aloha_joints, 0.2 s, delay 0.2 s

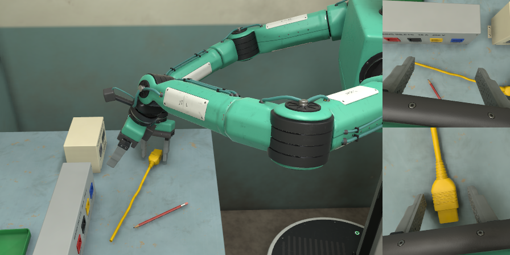R joints 72 2 -86 55 83 -67 -34, 697 98 823, 3 30 -95, 100 -9 0, 62. L joints 112 55 -117 97 76 -57 51, 714 359 1041, 53 2 -85, 4 -100 0, 90. Torso joints 644. Camera 380 1184 1709, 15 -81 -57, -98 -18 0
[1.947, 0.952, -2.045, 1.700, 1.332, -0.991, 0.886, 0.82, 1.254, 0.041, -1.501, 0.959, 1.445, -1.176, -0.599, 0.56, 0.644]

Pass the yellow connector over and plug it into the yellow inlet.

[1.946, 0.952, -2.045, 1.700, 1.332, -0.991, 0.886, 0.82, 1.255, 0.048, -1.501, 0.971, 1.444, -1.178, -0.592, 0.56, 0.644]
